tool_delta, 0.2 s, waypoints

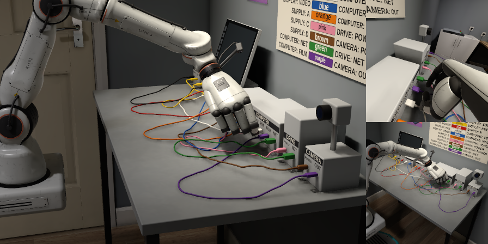R 187 478 1367, 41 91 8, 21 -1 -98, 5, tips 24 48 155, 26 85 157, 9 62 105, -14 57 93, -31 55 84. Base. Camera 1327, 0 31 95, 100 1 0

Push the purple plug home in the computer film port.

R502499516500504509500t500500500i500500500m500499500r500500500l501500500 B500500500
